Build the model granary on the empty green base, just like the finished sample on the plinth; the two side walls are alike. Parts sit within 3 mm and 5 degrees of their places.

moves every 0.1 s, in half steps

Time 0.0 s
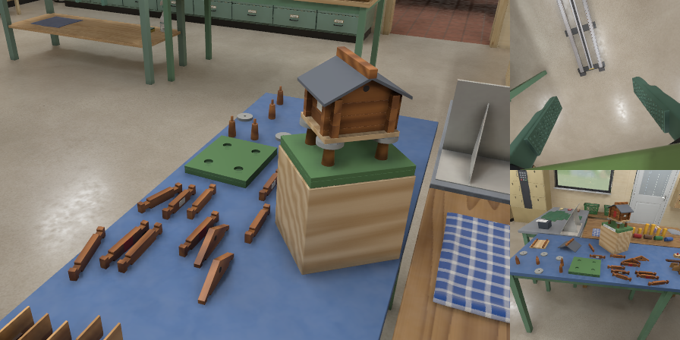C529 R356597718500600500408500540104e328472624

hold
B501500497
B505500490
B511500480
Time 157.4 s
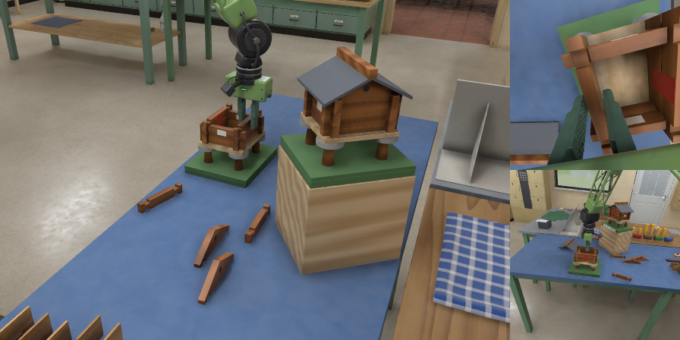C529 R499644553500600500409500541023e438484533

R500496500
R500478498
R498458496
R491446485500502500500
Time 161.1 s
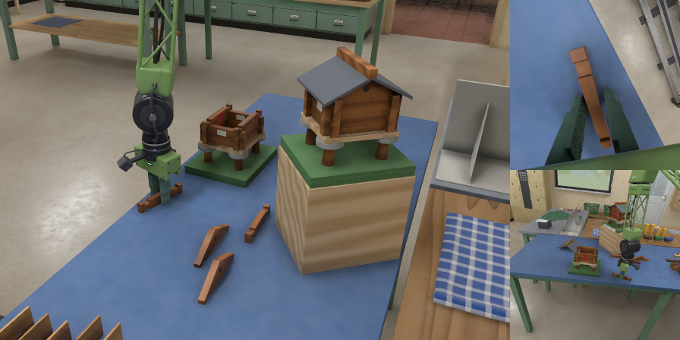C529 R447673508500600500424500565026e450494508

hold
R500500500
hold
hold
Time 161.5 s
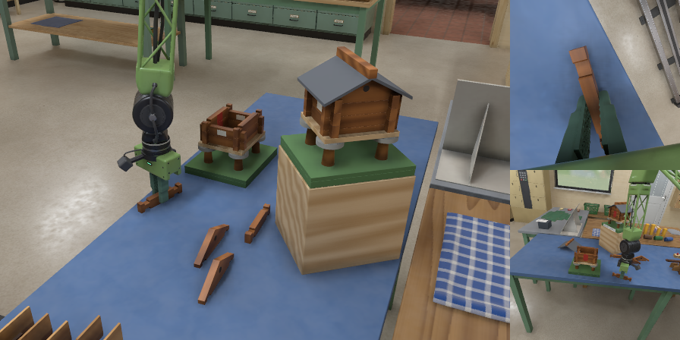C529 R447673508500600500424500565013e450494508

hold
R500478500
R500454502500502500500
R503426508500504500500
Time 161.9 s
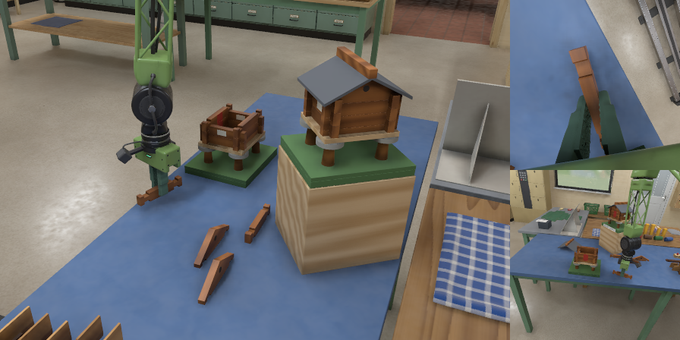C529 R447666508500600500424500565013e447489508

R505410518500508500500
R510406533500522500500
R516412551500536500500
R525430566500548502500
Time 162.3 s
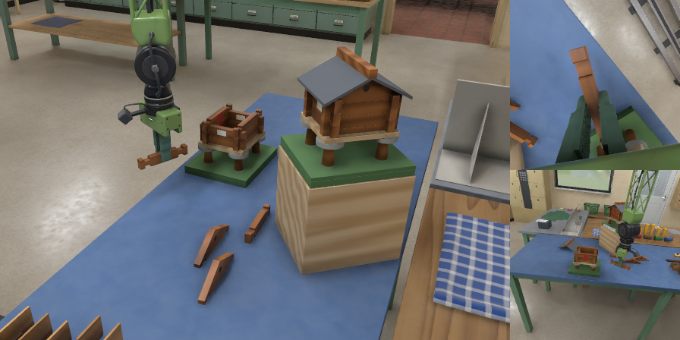C529 R450647517500600500439500579013e433471512

R529444576500554500500
R537454576500558500500
R545456571500558500500
R556456562500558500500
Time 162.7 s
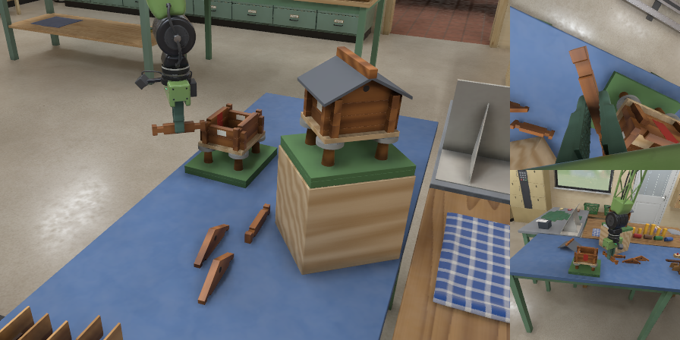C529 R458636533500600500478500598013e424464522

R566458554500560500500
R575460543500560500500
R577462535502558500500
R572470529502552498500
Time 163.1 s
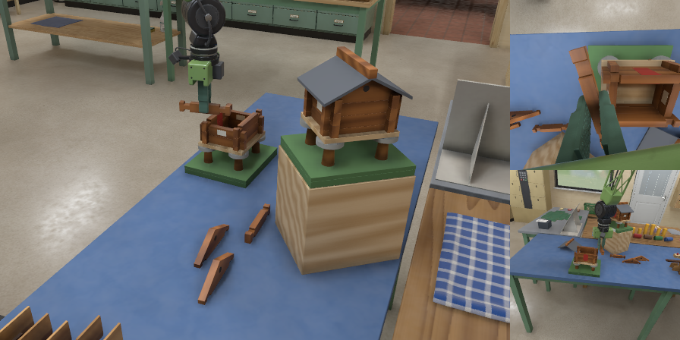C529 R474627542499600500522500597013e422462526

R564482522500544498500
R545502515500530500500
R527514510500518500500
R512512505
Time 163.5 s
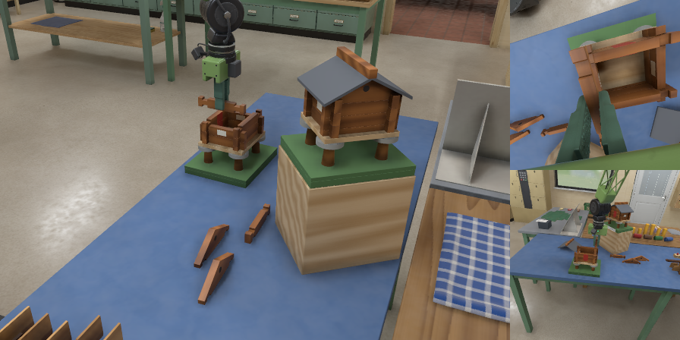C529 R482628546499600500542500591013e425466527

hold
hold
hold
R500520498
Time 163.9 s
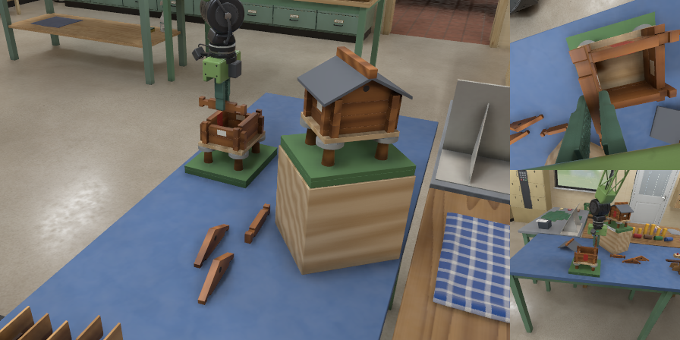C529 R483628546500600500541500591013e425466527

R500540498
R502544500
R500532500
R500520500
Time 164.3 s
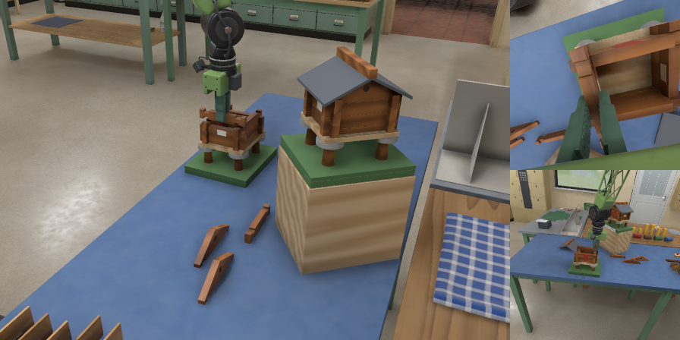C529 R483636545500600500541500591013e429472529

R500516500
R500518500
R498518500
R500512500
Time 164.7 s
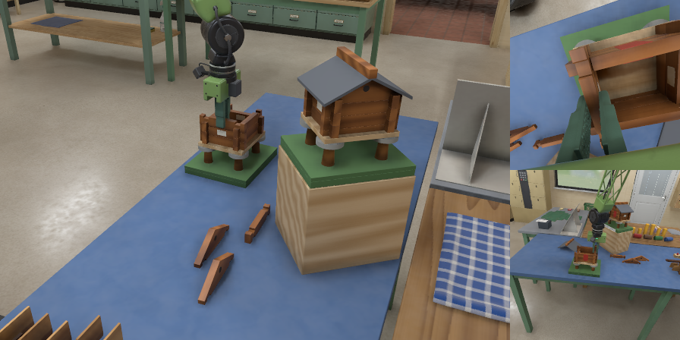C529 R483640545500600500541500591013e431474529

hold
hold
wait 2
R500500500500500500510
hold
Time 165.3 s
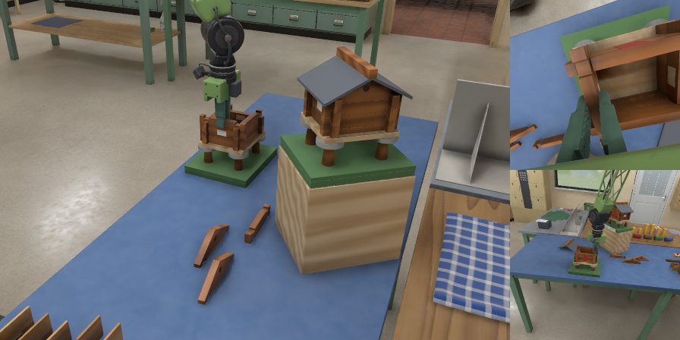C529 R483640545500600500541500591013e432475529

hold
hold
R500488500
R500466498
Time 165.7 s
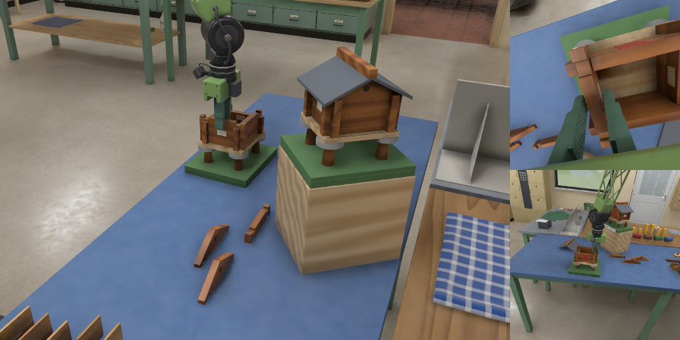C529 R483639545500600500541500591023e431474529

R499450488500506500500
R498450472502514500500
R497468452502528498500
R495492430504542498500
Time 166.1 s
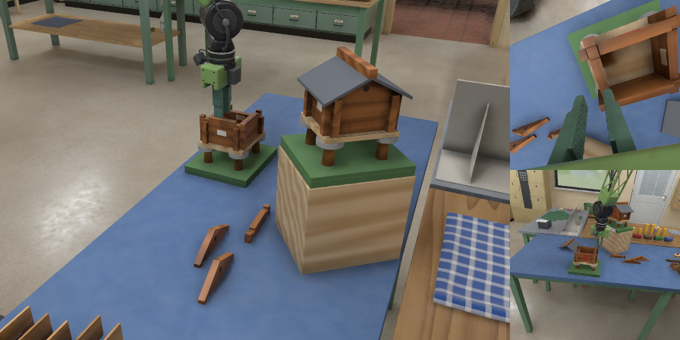C529 R482630540501600501551499586023e427466523

R498516414504552498500
R499534402504560496500
R503542400504562494500
R513546399504562494500
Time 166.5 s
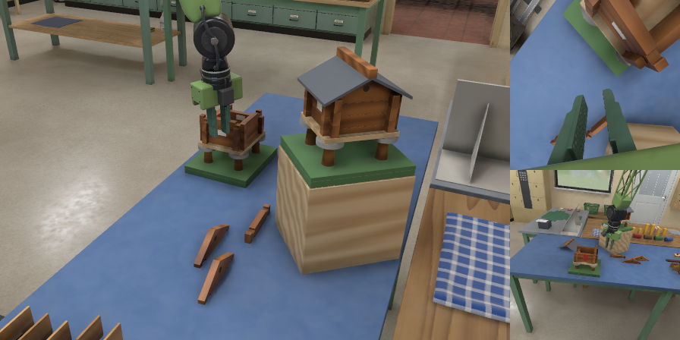C529 R482636519505600503583494556023e431468509

R525550400504562494503
R533550401502562494500
R542546407500560494500
R550544414500558494500
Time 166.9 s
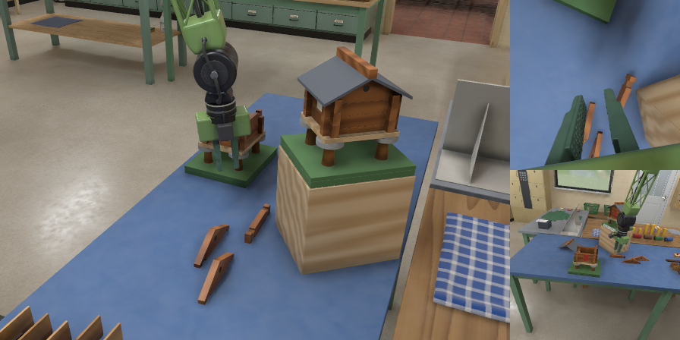C529 R490646498510599502599490513026e439477495

R553544422499554492500
R551544426497550492500
R548544435498548494500
R539544449500536496500
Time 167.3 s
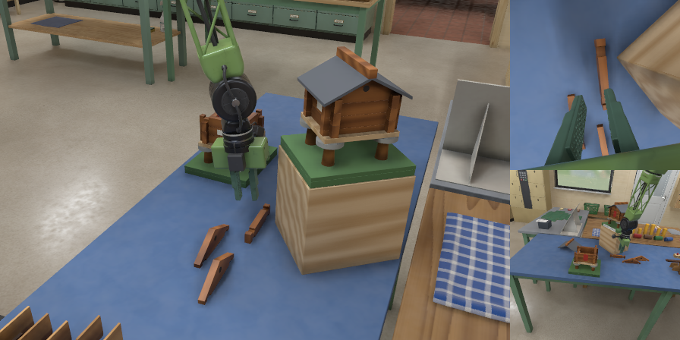C529 R501656482514599496595485474026e447487485

R524544468500520498500
R511528485498508498500
hold
hold
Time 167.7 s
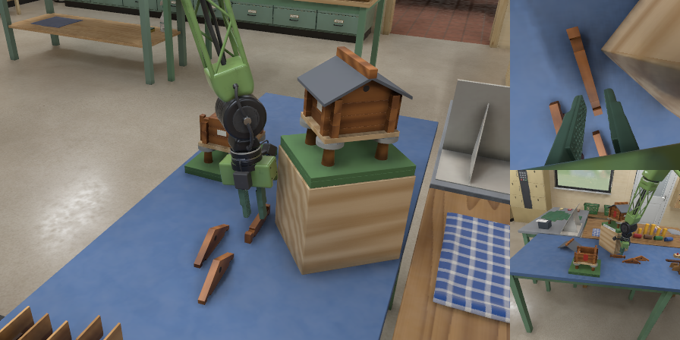C529 R504662478515599495592484465026e450493483

R500500500
hold
hold
R500520500
